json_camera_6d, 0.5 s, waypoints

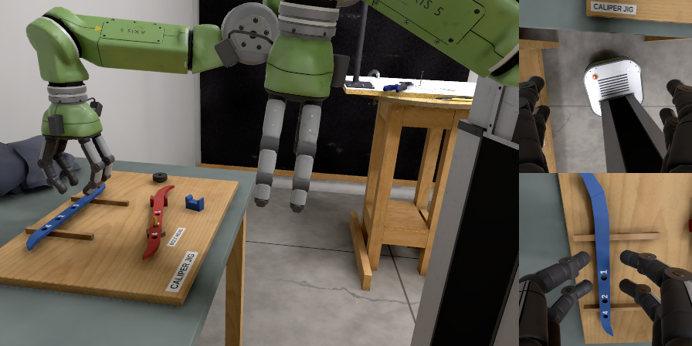R -328 19 717, -3 94 35, 99 7 -11, 31, tips 18 -24 147, 18 24 147, -18 24 146, -18 -24 147. L 29 -8 464, -12 89 43, 10 -42 90, 126, tips 18 74 147, 18 -74 147, -18 -74 147, -18 74 147. Base. Camera 349, 4 -94 -35
{"right": {"position": [-0.328, 0.019, 0.717], "rotation": [0.127, -0.340, 0.932, 0.991, 0.073, -0.109], "gripper": 0.031, "thumb": [0.018, -0.024, 0.147], "index": [0.018, 0.024, 0.147], "middle": [-0.018, 0.024, 0.146], "ring": [-0.018, -0.024, 0.147]}, "left": {"position": [0.029, -0.008, 0.464], "rotation": [-0.988, -0.151, 0.043, 0.104, -0.423, 0.900], "gripper": 0.126, "thumb": [0.018, 0.074, 0.147], "index": [0.018, -0.074, 0.147], "middle": [-0.018, -0.074, 0.147], "ring": [-0.018, 0.074, 0.147]}, "base": [0.000, 0.000, 0.000]}

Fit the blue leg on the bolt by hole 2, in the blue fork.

{"right": {"position": [-0.332, 0.050, 0.729], "rotation": [0.126, -0.346, 0.930, 0.992, 0.074, -0.107], "gripper": 0.031, "thumb": [0.018, -0.024, 0.147], "index": [0.018, 0.024, 0.147], "middle": [-0.018, 0.024, 0.146], "ring": [-0.018, -0.024, 0.147]}, "left": {"position": [0.029, -0.008, 0.464], "rotation": [-0.988, -0.151, 0.043, 0.104, -0.423, 0.900], "gripper": 0.126, "thumb": [0.018, 0.074, 0.147], "index": [0.018, -0.074, 0.147], "middle": [-0.018, -0.074, 0.147], "ring": [-0.018, 0.074, 0.147]}, "base": [0.000, 0.000, 0.000]}
